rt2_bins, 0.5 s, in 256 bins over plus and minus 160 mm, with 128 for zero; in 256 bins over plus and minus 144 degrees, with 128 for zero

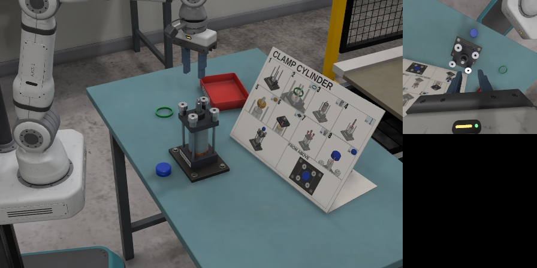R 504 -72 288, 0 0 -100, -73 68 0, 37. Camera 336 -1386 1027, 12 81 -58, 99 -14 0

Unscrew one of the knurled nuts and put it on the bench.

0 145 138 62 128 128 98 169
